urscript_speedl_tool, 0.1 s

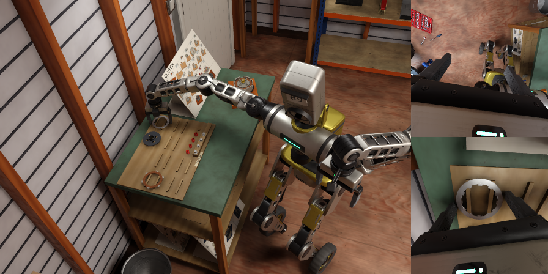R -389 1501 1461, 1 100 0, 100 -1 -7, 101. L 296 1061 680, 0 100 0, -69 0 72, 110. Base. Camera 1527, -7 75 66, 100 10 0

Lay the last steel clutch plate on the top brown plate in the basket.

speedl(in_tool([0.000, 0.001, 0.004, 0.08, 0.04, 0.00]), a=5) # right
rq_move(28) # right
speedl(in_tool([0.000, 0.000, 0.000, 0.00, 0.00, 0.00]), a=5) # left
rq_move(0) # left
set_base([0.000, 0.000, 0.00])
